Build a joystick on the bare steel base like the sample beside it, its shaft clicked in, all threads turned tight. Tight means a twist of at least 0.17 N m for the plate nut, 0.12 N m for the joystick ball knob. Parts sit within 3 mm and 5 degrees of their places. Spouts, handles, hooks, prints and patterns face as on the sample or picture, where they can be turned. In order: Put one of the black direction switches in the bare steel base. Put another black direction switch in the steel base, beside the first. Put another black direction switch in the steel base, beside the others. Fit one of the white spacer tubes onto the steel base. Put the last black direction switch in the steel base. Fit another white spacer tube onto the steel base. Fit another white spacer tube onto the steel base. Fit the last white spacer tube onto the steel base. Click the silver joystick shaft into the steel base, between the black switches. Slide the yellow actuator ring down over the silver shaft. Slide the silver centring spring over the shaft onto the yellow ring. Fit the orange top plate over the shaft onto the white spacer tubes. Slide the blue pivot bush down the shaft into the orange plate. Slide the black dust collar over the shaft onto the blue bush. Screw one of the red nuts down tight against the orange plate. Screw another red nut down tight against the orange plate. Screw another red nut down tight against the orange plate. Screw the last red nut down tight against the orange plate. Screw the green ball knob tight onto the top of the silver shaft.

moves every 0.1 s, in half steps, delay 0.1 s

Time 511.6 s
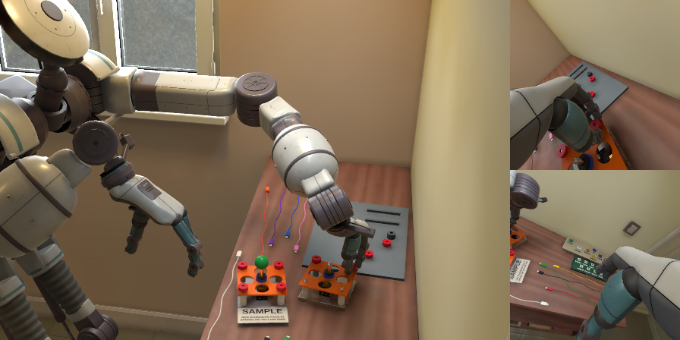C527 R461686527501600500592500461119t521486652i530630654m506630655e348690491 L564748607500600501447501415013t523458651i533423653m509425653e505666684

L499494504498588501500m499514494e508464595
L501496504498594501500
L501496504498596501500e501476606
L502496506498596501500
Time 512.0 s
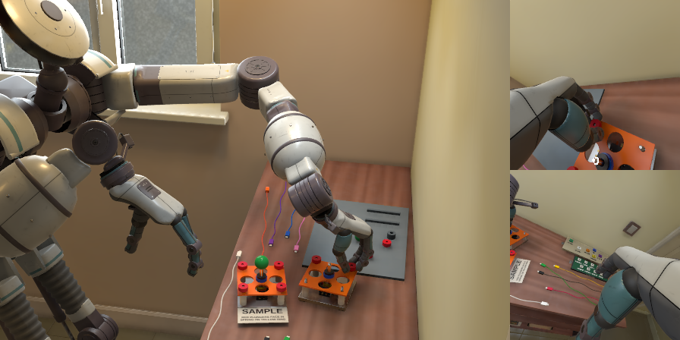C527 R461686527501600500592499461119t521486652i530630654m506630655e348690491 L563748608500600501408500461011t524457652i534424653m508426653e507660701

L504496505498596501500e493488602
L504496505498594501500
L505496502496590501500e489496582
L505496502496584501500t499470487
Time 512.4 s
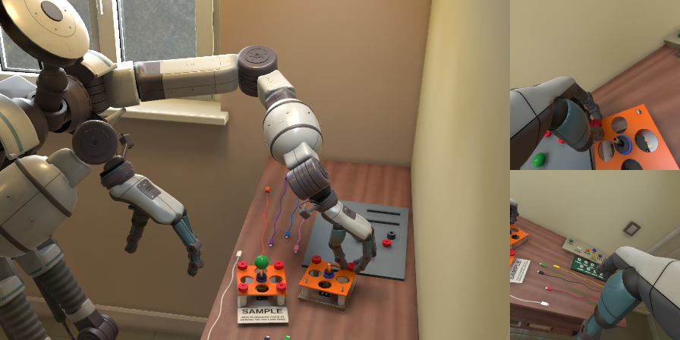C527 R461686527501600500592499461119t521486652i530630654m506630655e348690491 L563748608500600501403500526011t525457652i534424653m508426653e506658720

L507496502496576501500
L505496502498568501500e493500534
L504496501498562501500e496494518
L506496500498558501500e497496510
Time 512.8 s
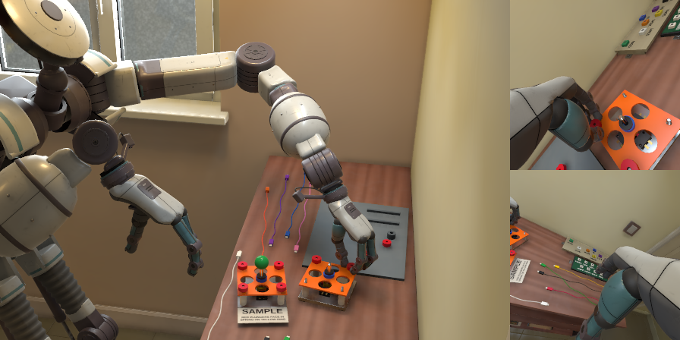C527 R461686527501600500592500461119t521486652i530630654m506630655e348690491 L563748609500600500428500570011t525457652i534424653m508426653e505658730

L506496500496556501500
L506496498498554501500
L504496499498556501500t498470487e501582508
L502496499498560501500
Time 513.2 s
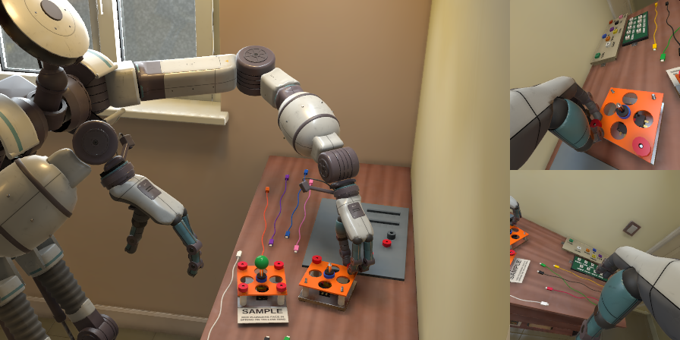C527 R461686527501600500592500461119t521486652i530630654m506630655e348690491 L564748609500600500460500592011t524457652i534424653m508426653e505661731

L503498501499562503500
L502496499499564503500
L502498499499558503500
L500498500498546501500t498474489i497514495m500512494
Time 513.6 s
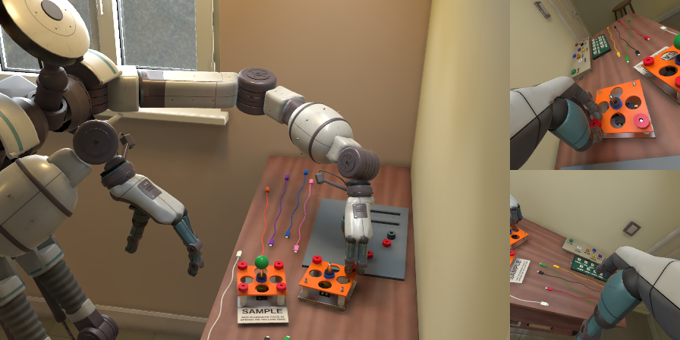C527 R461686527501600500592500461119t521486652i530630654m506630655e348690491 L565748609499600498502502600011t523456652i534424653m508426653e505676728

L498496501500518500500t499488496i499506498m500506498
L497496499502488499500t501500500i500499500m500501500
L497496499500462500500t501501500m500499500e497474533
L498494501498446501500i500499500
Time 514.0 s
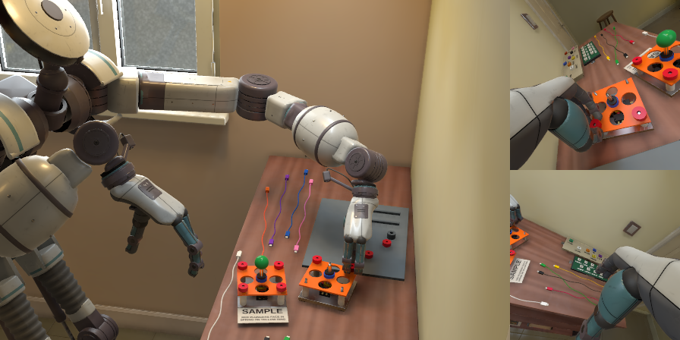C527 R461686527501600500592500461119t521486652i530630654m506630655e348690491 L565747609500600498509502600014t523458652i534423654m508425654e505679725

L498496501498438501500t500499499i500499500m500499499
L497496499500436500500t500501500i500499500m500499500
L497500499502438499500t500502500i500497500m500498500e497438516
L497500499500442500500t500502500m500498500
